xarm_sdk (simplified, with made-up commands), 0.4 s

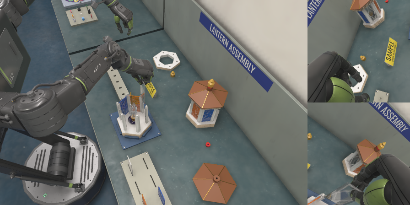R 565 -38 1050, 4 1 -100, 96 29 4, 0, tips 15 39 124, 23 52 125, 6 52 125, -10 43 56, -22 42 51. L 500 340 1011, 0 0 -100, -87 50 0, 12, tips 15 -27 125, 15 -66 125, 6 -43 74, -10 -40 66, -22 -39 59. Base. Camera 547 -664 1731, 6 60 -80, 100 -10 0
right.set_servo_cartesian([564.7, -38.3, 1049.7, 177.7, 0.2, 106.9])
right.set_gripper_position(0)
right.move_thumb(15.2, 39.1, 124.0)
right.move_index(23.4, 52.4, 125.3)
right.move_middle(6.2, 52.1, 125.2)
right.move_ring(-10.1, 43.4, 55.7)
right.move_little(-21.9, 41.7, 51.1)
left.set_servo_cartesian([499.9, 339.8, 1011.2, -179.8, -0.1, -120.0])
left.set_gripper_position(110)
left.move_thumb(15.1, -27.4, 124.6)
left.move_index(15.1, -66.4, 125.3)
left.move_middle(6.1, -43.3, 74.2)
left.move_ring(-9.7, -40.1, 65.6)
left.move_little(-21.6, -39.3, 59.3)
base.move(0.0, 0.0, 0.0)

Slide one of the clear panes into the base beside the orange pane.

right.set_servo_cartesian([565.3, -38.8, 1045.6, 176.7, 0.2, 106.9])
right.move_thumb(16.1, 51.7, 118.9)
right.move_index(21.8, 46.6, 122.9)
right.move_middle(5.3, 46.0, 121.8)
right.move_ring(-10.2, 43.7, 55.4)
right.move_little(-21.1, 40.8, 52.0)
left.set_servo_cartesian([499.6, 339.7, 1011.3, -179.8, 0.0, -120.0])
left.set_gripper_position(107)
left.move_thumb(15.5, -27.9, 124.5)
left.move_index(15.2, -66.5, 125.5)
left.move_middle(6.0, -43.4, 74.5)
left.move_ring(-9.8, -40.2, 65.8)
left.move_little(-21.4, -39.3, 59.3)
base.move(-0.1, 0.1, 0.0)
